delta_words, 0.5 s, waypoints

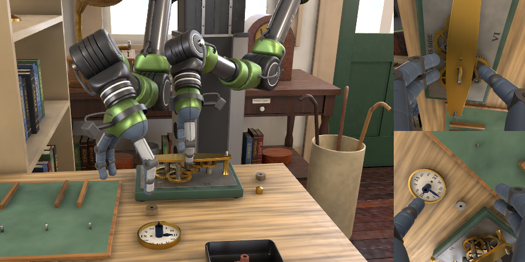R -124 338 714, 0 100 0, -79 0 62, 94, tips 0 -56 146, 12 55 147, -12 55 147. L -14 354 895, 0 100 3, 12 3 -99, 51, tips 0 35 146, 12 -34 146, -12 -34 147. Base. Camera 441, 1 32 95, 100 -2 0

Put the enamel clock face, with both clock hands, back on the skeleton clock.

R right 55 down 1 near 32 tipaway 0 close 1t500500500i500500500m500500500 L right 58 up 61 away 68 tipnear 1 open 1t500500500i500500500m500500500 B500500500
